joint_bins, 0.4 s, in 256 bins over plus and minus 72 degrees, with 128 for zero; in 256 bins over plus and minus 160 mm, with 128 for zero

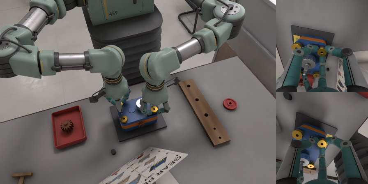R joints 96 33 -105 120 -119 92 67, 416 -125 94, 1 0 -100, -99 14 -1, 21, tips 0 -19 145, 17 10 146, -15 10 145. L joints 90 12 -96 92 -122 101 90, 484 -5 92, 0 0 -100, 76 65 0, 20, tips 0 18 145, 15 -10 145, -17 -8 145. Torso joints 323. Base. Camera 864 -162 763, -57 15 -80, 31 95 -5

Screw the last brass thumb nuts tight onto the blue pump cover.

130 127 124 128 131 124 112 41 128 122 130 136 133 132 122 132 131 126 128 130 128 125 130 144 49 128 139 133 142 120 135 115 122 135 130 128 128 128
